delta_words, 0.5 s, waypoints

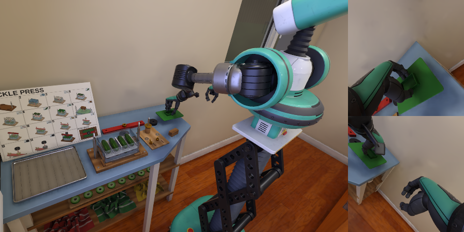R 339 565 1195, 0 100 0, -77 0 64, 18, tips 15 30 125, 24 63 125, 6 63 126, -10 40 66, -21 39 60. L 74 651 1118, -18 98 -12, 58 1 -82, 33, tips 15 -22 124, 24 -70 125, 6 -70 125, -9 -40 57, -21 -40 52. Base. Camera 718, 8 52 85, 99 -15 0

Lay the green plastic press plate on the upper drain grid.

R near 1 open 1t500499500m500501500r500500500l500500500 L left 54 up 69 near 78 ccw 1 close 14t502478494i499511497m500509497r499498498l500500500 B500500500
